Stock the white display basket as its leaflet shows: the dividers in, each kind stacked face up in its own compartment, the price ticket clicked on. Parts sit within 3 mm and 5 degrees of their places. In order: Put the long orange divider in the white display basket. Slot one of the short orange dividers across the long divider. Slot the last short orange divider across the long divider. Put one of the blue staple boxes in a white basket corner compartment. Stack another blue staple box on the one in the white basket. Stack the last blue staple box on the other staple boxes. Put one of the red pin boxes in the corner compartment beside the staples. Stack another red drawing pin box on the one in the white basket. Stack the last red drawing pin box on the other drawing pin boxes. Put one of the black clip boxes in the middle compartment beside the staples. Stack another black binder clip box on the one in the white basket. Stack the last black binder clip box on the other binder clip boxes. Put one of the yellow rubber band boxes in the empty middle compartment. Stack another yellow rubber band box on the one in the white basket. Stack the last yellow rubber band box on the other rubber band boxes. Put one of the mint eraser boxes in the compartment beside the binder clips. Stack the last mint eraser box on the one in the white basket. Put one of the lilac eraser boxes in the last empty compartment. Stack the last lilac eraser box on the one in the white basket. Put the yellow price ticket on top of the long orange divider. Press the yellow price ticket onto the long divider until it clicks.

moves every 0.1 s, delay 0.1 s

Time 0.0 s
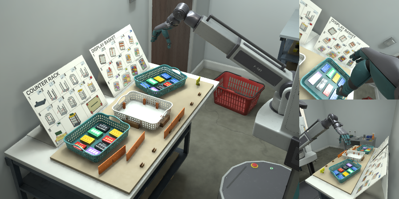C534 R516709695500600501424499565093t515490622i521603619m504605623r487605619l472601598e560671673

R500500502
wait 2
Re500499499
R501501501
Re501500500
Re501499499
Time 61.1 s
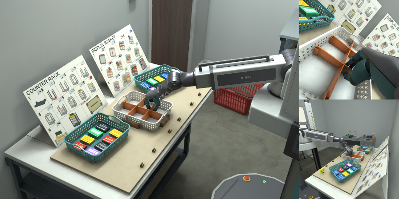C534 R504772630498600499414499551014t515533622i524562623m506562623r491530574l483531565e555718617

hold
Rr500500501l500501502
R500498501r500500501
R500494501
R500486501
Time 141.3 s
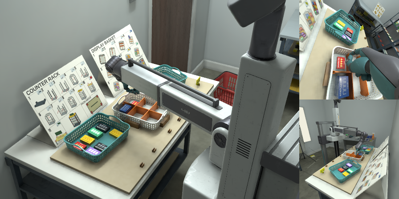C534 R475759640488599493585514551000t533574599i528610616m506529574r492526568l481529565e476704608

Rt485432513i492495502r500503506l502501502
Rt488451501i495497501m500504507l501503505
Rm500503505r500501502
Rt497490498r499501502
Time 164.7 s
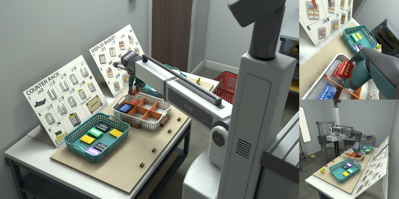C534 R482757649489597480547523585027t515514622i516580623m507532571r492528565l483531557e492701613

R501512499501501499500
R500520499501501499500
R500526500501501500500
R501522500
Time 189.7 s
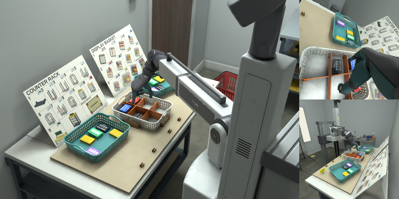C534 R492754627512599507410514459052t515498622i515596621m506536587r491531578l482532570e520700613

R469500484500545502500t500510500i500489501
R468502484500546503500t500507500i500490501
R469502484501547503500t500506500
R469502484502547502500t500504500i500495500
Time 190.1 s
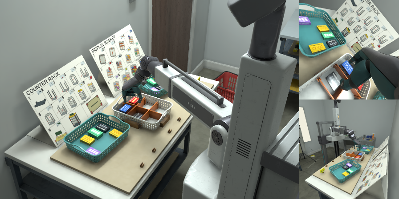C534 R478752619511599498405511528031t515512622i515581623m506536587r491531578l482532570e513699595

R469501483502546502500t500505500i500499500
R469501483502546502500t500505500
R469501484502546501500t500501500i500499500
R468501484503547501500t500500499i500499500
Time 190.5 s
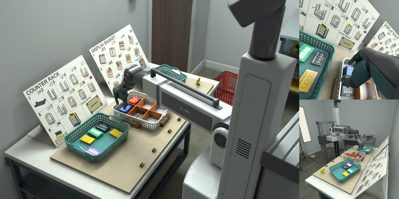C534 R465753612505600493445508583024t515518622i515578623m506536587r491531578l482532570e498700576

R468501484503547500500t500501500
R469502484503546500500t500502500
R471504486503543499500
R475506488502537499500
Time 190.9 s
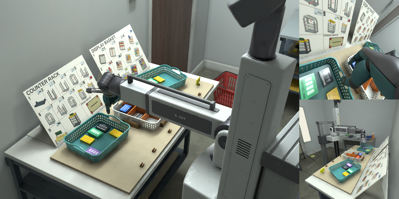C534 R451753605499600495511505599022t515519622i515577623m506536587r491531578l482532570e473701565

R481507491501528499500
R488507494501518499500
R494505498500509499500
R498502500499504499500t500503499i500502500m500500499
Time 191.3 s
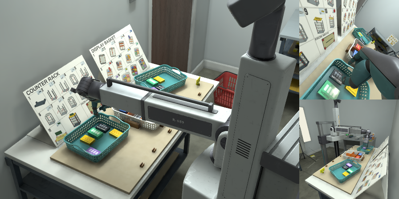C534 R443756601498600498551502586021t515520622i515577623m506536587r491531578l482532570e454704563

Rt500508498i500497500m500499497r500499497l501500498
R500500501500500500500t499500500i500502500m500501500r501500500l500501500
Rt500498501i500501500m500501501
Rt500496501i500499500r500500501
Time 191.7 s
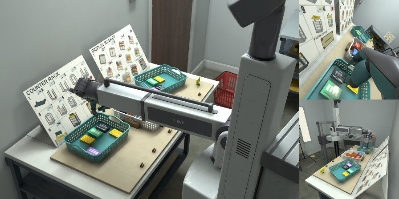C534 R442757600499600498555503584016t515525621i515576623m506536585r491531577l482532569e452704564

Ri499500500l501500501
hold
Ri500502500
Ri500499500
Ri501500500
Rt501506499m500499499r500500498l501500499
Rt501512497i501495500m500498496r500499496l501499497
Rt501515496i501489499r500499496l502499496
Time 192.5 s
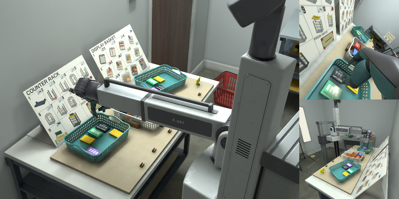C534 R442757600499600498554502584020t515522622i515578623m506537587r491531578l482532570e452705564

Rt499494501i499502500m500500501r500501501l500501502
R500504501i499503500m500501503l500501503
R500510501t499490503i499502500l500501502
R500519500t500496501i500499500l500501501
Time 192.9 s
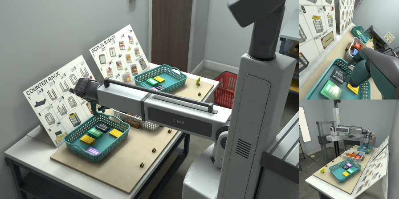C534 R442757600499600498554502584015t515525621i515575623m506536586r492531578l482532570e452705564

R500529500
R501534501l500500501
R501533501
R501527501
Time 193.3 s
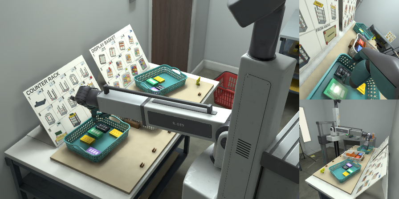C534 R442767600499600498554502584019t515521622i515574623m506536587r492532578l482533570e452715563

R500519501
R500509501
hold
R501501501
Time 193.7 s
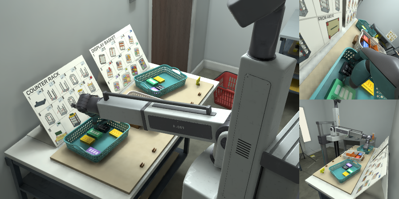C534 R442777600499600498554502584019t515521622i515575623m507536586r492532578l482532571e452722563

Ri500499499
Rt501501499i500497499m499501501
Rt500505500i500497500
R500501501t500505499i500496500m500501500r500499499
Rt501511498i501490499m500499497r500499496l501500497
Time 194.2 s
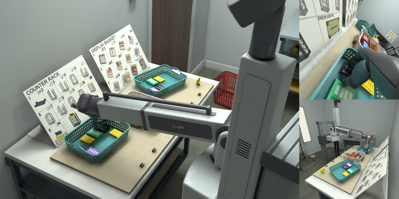C534 R442777600499600498554502584019t515521622i515573623m506536586r492532578l482532571e452722563

Rt501516496i501484498m501498496l502499496
Rt501516496m500498496r500499496
Ri502484497m500498496r500499496l502500496
Rt501517496i502484497m500498496r500499496l502499496
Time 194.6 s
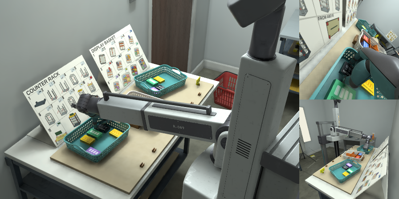C534 R442777600499600498554502584016t515522622i515572623m507534583r492531575l483531567e452722563

Rm500499496r500499496l501499496
Rt501516496m500499496r500499496l501499496
R500497501m500499496r500499496
R500491501m500499496r500499496l501500497
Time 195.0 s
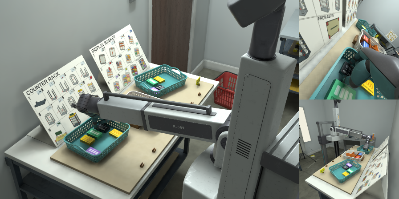C534 R442777600499600498554502584015t515523622i515572623m507533579r492530571l483530562e452722564

R500479501m500499496r500499496l500500498
R500466501
R501459501m500500497r500500496l500501499
R503459502500502500500
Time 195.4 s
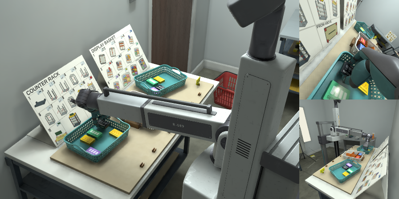C534 R442771600499600498554503584014t515523622i515572623m507532574r492528567l483530558e452715563

R512466506501511502500
R525477512501522505500m500501498r500500497
R536488517503531507500
R543497520504538507500
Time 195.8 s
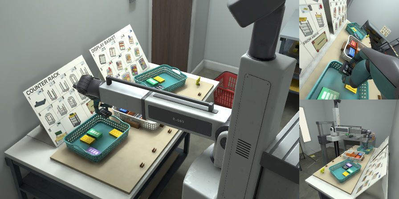C534 R446755602496600499564503577014t515523622i515572623m507532572r492529565l483531557e456702567

R546501521506542507500
R547502521507543506500
R546502520508542505500
R545503520508542504500
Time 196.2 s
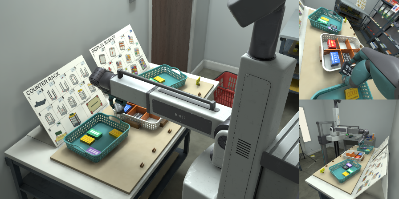C534 R464753610487598512595509531015t515523622i515572623m507533570r492528564l483531557e467701579

R540503518508538502500
R533504515507532500500
R524504511505523500500
R515503508503514500500
